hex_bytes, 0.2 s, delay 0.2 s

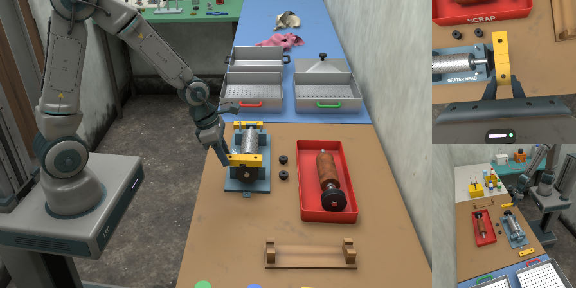R -7 663 925, 34 94 -4, -12 0 -99, 29. Camera 1647, -3 55 83, 100 5 0

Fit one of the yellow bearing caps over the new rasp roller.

7F471585A800800800FFF
